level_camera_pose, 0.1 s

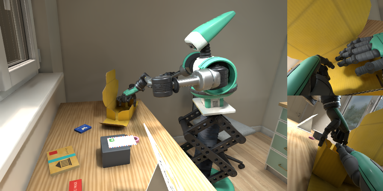R -94 487 1210, 1 78 -62, -32 -59 -74, 29, tips 54 105 74, 26 144 97, 4 154 102, -18 145 97, -41 124 81. L -90 430 1117, -7 100 -1, 99 7 13, 56, tips 16 1 124, 15 -95 126, 6 -44 74, -10 -40 66, -22 -39 59. Base. Camera 495, 1 31 95, 100 -5 0
R476622552501578438468441426029t500500500i500500500m500500500r500500500l500500500 L477608529493600499599507513056t500500500i500500500m500500500r500500500l500500500 B500500500

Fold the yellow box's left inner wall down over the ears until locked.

R477626552502578438467442426031t504498502m500500501r500499500l499497505 L477608529493600499599507514041t503496501r500500499
